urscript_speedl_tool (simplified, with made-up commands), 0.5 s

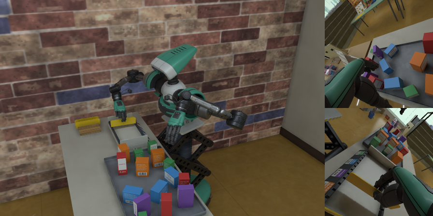R -276 985 1813, 2 100 -4, 38 -5 -92, 0, tips 15 38 124, 23 52 125, 6 52 125, -11 42 56, -22 42 51. L 53 828 1346, 1 100 -1, 51 0 86, 96, tips 15 12 123, 21 -106 124, 4 -106 125, -13 -107 122, -28 -104 102. Base. Camera 1914, 0 44 90, 100 0 0

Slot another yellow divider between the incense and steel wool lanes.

right: speedl(in_tool([0.013, 0.008, 0.009, -0.01, 0.00, 0.00]), a=5)
right: rq_move(255)
right: set_thumb([0.000, 0.000, 0.000])
right: set_index([0.000, 0.000, 0.000])
right: set_middle([0.000, 0.000, 0.000])
right: set_ring([0.000, 0.000, 0.000])
right: set_little([0.000, 0.000, 0.000])
left: speedl(in_tool([0.000, 0.000, 0.000, 0.00, 0.00, 0.00]), a=5)
left: rq_move(0)
left: set_thumb([0.000, 0.000, 0.000])
left: set_index([0.000, 0.000, 0.000])
left: set_middle([0.000, 0.000, 0.000])
left: set_ring([0.000, 0.000, 0.000])
left: set_little([0.000, 0.000, 0.000])
set_base([0.000, 0.000, 0.000])
